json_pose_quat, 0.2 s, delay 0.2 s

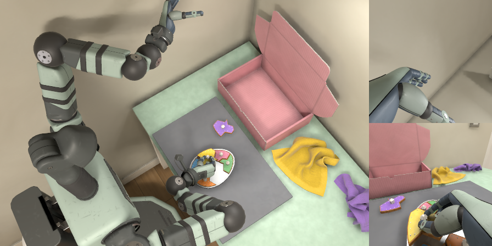R 447 12 69, 49 61 -63, 78 -62 0, 4, tips 12 26 105, 13 50 106, 5 37 60, -8 34 53. L 565 246 646, 97 -19 15, -18 -98 -6, 81, tips 13 10 103, 18 -89 104, 3 -89 105, -11 -90 102. Camera 205 -410 1473, 16 39 -91, 85 -52 -8
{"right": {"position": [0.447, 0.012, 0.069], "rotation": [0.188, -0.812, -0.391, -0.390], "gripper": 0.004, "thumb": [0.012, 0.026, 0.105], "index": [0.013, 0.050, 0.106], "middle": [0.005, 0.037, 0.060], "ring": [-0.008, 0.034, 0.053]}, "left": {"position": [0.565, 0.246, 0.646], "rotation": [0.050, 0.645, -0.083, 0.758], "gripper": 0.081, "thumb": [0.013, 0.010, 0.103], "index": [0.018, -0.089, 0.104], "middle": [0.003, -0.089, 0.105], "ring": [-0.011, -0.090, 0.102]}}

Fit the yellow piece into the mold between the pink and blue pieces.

{"right": {"position": [0.447, 0.012, 0.050], "rotation": [0.202, -0.815, -0.383, -0.386], "gripper": 0.000, "thumb": [0.012, 0.029, 0.104], "index": [0.014, 0.046, 0.104]}}
